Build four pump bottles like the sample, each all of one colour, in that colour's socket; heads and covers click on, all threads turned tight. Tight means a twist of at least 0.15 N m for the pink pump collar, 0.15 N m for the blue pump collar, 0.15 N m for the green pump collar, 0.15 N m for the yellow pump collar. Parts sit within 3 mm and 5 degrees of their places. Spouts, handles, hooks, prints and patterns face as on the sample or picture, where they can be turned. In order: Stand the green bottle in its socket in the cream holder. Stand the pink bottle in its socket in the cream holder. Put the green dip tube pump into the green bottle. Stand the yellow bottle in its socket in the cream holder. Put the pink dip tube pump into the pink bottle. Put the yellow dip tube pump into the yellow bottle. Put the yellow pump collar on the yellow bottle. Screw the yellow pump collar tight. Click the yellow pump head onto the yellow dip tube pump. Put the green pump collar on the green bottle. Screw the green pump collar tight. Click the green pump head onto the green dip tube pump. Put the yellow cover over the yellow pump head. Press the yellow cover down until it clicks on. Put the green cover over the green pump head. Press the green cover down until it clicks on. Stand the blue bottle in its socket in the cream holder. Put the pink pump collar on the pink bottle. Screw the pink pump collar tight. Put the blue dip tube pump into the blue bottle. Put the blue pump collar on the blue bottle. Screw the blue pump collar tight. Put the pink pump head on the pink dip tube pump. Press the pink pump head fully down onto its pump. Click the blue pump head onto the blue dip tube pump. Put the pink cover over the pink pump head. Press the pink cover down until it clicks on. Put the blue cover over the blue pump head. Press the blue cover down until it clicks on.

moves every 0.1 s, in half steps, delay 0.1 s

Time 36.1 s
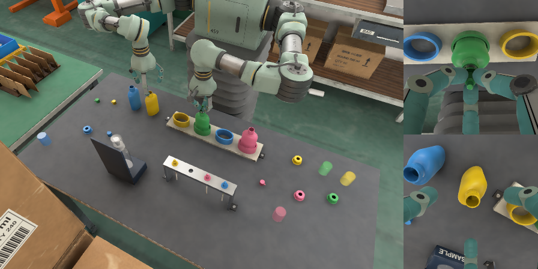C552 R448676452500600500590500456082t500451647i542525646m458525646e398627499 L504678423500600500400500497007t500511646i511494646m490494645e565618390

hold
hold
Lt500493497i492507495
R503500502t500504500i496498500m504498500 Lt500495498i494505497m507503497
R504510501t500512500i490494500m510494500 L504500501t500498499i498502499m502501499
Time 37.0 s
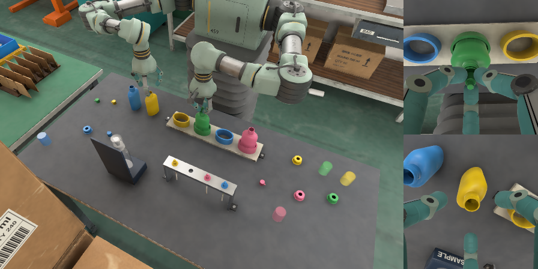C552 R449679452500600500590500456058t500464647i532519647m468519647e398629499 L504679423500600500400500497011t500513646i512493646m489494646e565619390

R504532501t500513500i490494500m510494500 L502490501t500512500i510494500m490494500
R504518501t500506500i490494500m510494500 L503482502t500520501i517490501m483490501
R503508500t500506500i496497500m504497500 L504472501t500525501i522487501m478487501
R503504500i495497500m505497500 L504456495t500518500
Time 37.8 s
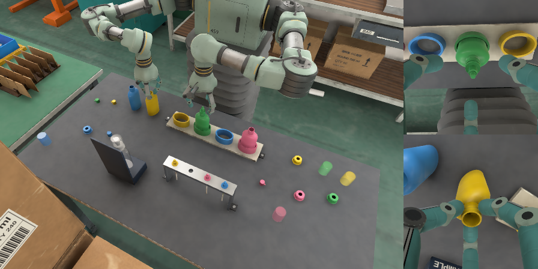C552 R449687451500600500590500456019t500483646i516509646m484509646e398634499 L504671420500600500400500497071t500544647i538478647m463479647e567612390

R504472501500492500500t500504498i494497498m505497498 L513490363e542494496
R510452497500472500500t500509496i489494494m511494494 L514498352e534498497
R517438493500450500500t500507496i491495495m509495495 L514500347
R535432483500424500500t500505498i494496497m506497497 L513502346
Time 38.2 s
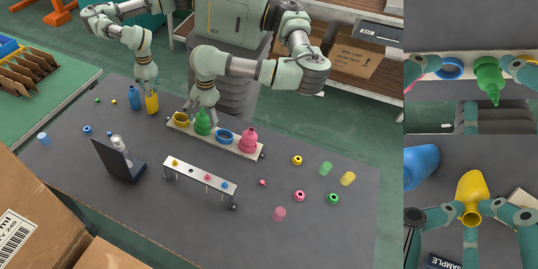C552 R449683451500600500592500461018t500484646i515508646m485508646e398632499 L505668398500600501400500497072t500544647i538478647m462478647e575610389

R553438474500404500500 L512502348
R569452466500392500500t500507497i491495495m509495495 L511502355
R577466462500386500500 L512502365
R578472460500384500500 L512502385
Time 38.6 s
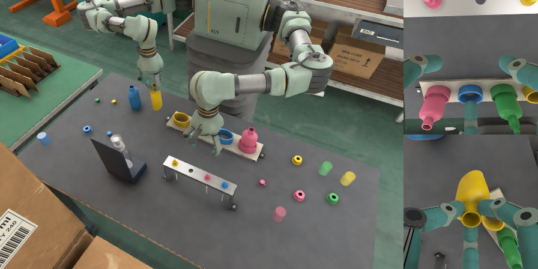C552 R457673447500600500599500512017t500484646i515508646m485508646e401622489 L506669371500600501400500497072t500544647i538478647m462478647e575609389

R578476460498384499500 L508500407
R577476462498390499500t500508496i490495495m510494495 L506498438
R575480465498398499500t500509496i489494495 L504498461
R568490468500414500500i489494494m511494495 L503498482
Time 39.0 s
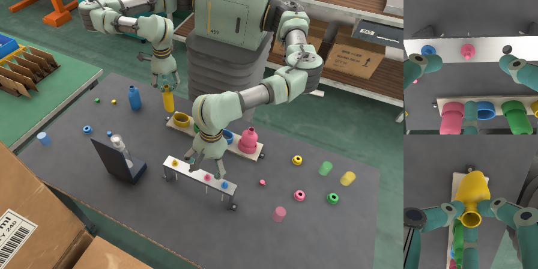C552 R470669440500600500569500572017t500484646i515508646m485508645e410615475 L508670353500600501400500497072t500544647i538478647m462478647e568609390

R557502472500430500500m511494494
R540512482500452500500
R521518491498470499500
R507514500498484499500
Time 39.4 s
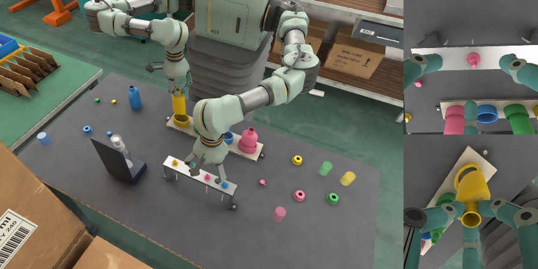C552 R481669434500600501530499595017t500484646i515508646m485508645e418611465 L508670350500600500400500497072t500544647i538478647m462478647e567609390

R500506503
hold
hold
hold
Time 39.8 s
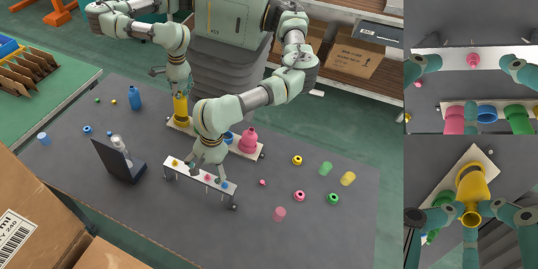C552 R481671434500600500523500597017t500484646i515508646m485508645e418612464 L508670351500600500400500497072t500544647i538478647m462478647e567609390

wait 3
R499498504 L498498503
hold
hold
L502496504
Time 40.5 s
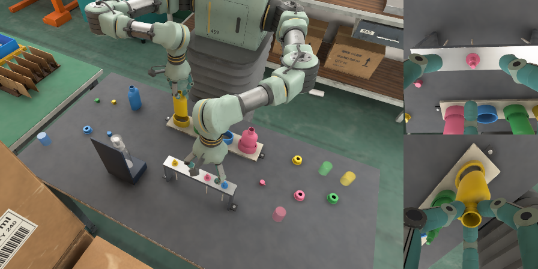C552 R481671434500600500523500597017t500484646i515508646m485508645e418612465 L508670350500600500400500497072t500544647i538478647m462478647e567609390

hold
hold
R502506501
R500514500
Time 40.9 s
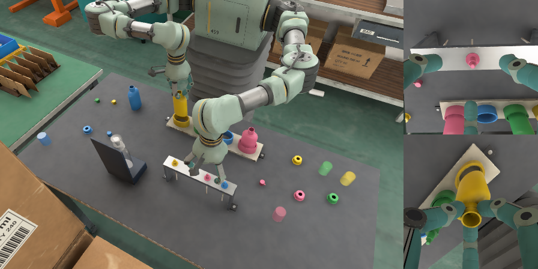C552 R481671434500600500523500597017t500484646i515508646m485508645e418612465 L508670351500600500400500497072t500544647i538478647m462478647e567609390

R501528498
R501540498 L500498503
R503548500
R502552501
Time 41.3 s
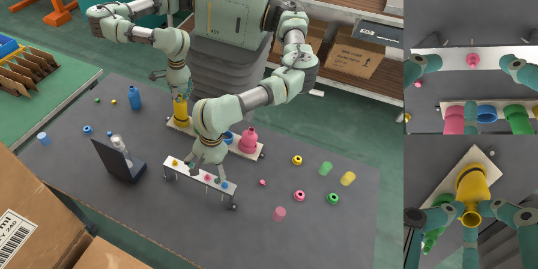C552 R481676434500600500523500597017t500484646i515508646m485508645e418615464 L508670351500600500400500497072t500544647i538478647m462478647e567609390

R500544503
R500532503
R500518503
hold
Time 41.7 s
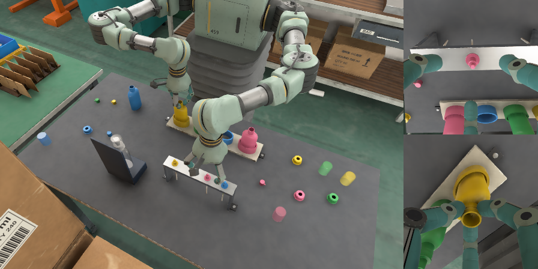C552 R481684434500600500523500597017t500484646i515508646m485508645e418621464 L508670351500600500400500497072t500544647i538478647m462478647e567609390

hold
Rt500509496i490493495
hold
Rt500507497i492494496m509495496 L500500503t500496500i496502500m504502500
Rt500502499i497498499m503498499 L499510504t500488500i489506500m511506500
Rt500499500i500501500m499500500 L499524504t500488500
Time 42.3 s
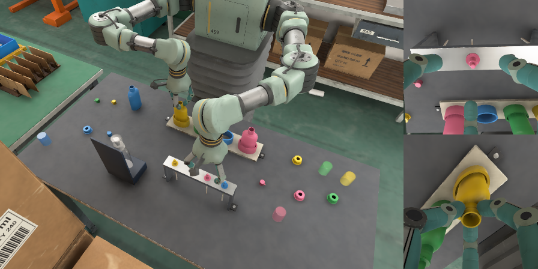C552 R481684434500600500523500597017t500484646i515508646m485508645e418622464 L508670351500600500400500497070t500543647i537478647m463479647e567609390

Rt500498500i502501500m498501500 L500538507t500488500i489506500m511506500
Rt500497500i503502500m497502500 L500546507t500488500i489506500m511506500
R502496501t500496500i504502500m497502500 L499542504t500488500i489506500m511506500
R502490501t500487500i511506500m490506500 L499534504t500488500i489507500m511506500
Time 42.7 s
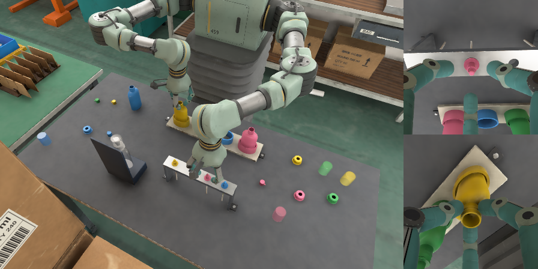C552 R481684434500600500523500597022t500482646i517509646m483509646e418622464 L507676351500600500400500497039t500527647i524486647m476486647e567612390

R500478503t500480501i517510501m483510501 L499518504t500493500i494504500m506504500
R499468504500498500500t500477501i520512501m480512501 L501508506t500496498i494504497m506504497
R490454507500494500500t500484500 L502502504t500497500i496502500m503502500
R476446512500486500500 Lt500498500i497502499m503502499
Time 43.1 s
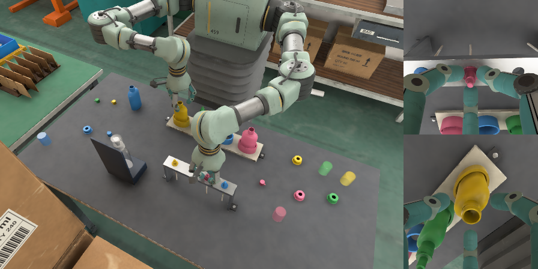C552 R481682434500600500523500597059t500461647i533518647m467518647e418620464 L507681351500600500400500497016t500516646i514492646m486492646e566615390

R444450523500470500500 Lt500495498i494503497m506503497
R410460539500454500500 L500494503t500499500i499501500m501500500
R376474551500434500500m499501500 L499486504t500497499i496502499m503502499
R359484561500420500500 L499470504t500494497i492505496m507504496
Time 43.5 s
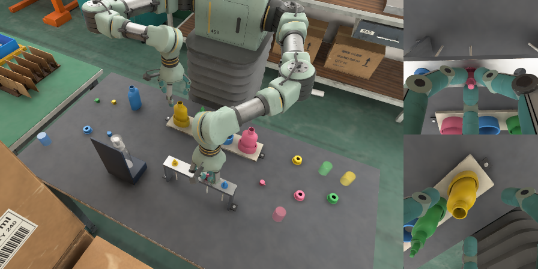C552 R471673438500600500504500600077t500453647i540523647m460523647e408611477 L507681351500600500400500497010t500513646i511493646m489493646e566615390

R350492564500408500500 L501444506t500493496i490506494m510506494
R350494564499402502500 L502420504m509505495
R354494562499398502500e455476648 L503396502t500494497i492505495
R358494560499398502500e468480640 L503384502
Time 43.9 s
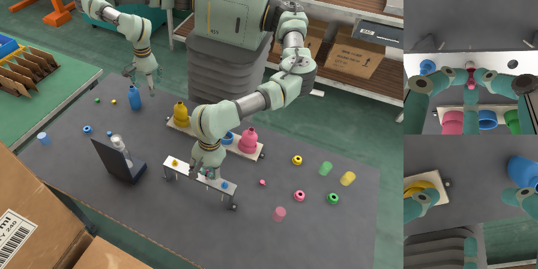C552 R448672447501600500458500591077t500453647i540523647m460523647e399608497 L507673351500600500400500497007t500512645i509494645m490495645e567611390

R362496558502398501500 L503386502
R362500558502400501500 L504398505
R370520554502404501500 L514420518
R383544549499410502500 L530438537500498500500
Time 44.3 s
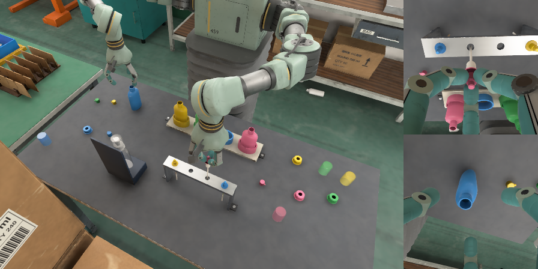C552 R423672457501600500414501551077t500453647i540523647m459523647e394605521 L507654351500600500400500497007t500512645i509494645m490495645e565599392

R407578539499416502500 L556456563
R433604531499420502500 L578470586500496500500e608486494
R459612519500432503500 L592480604e624496499
R477602511500446503500 L600486614500496500500e625504504
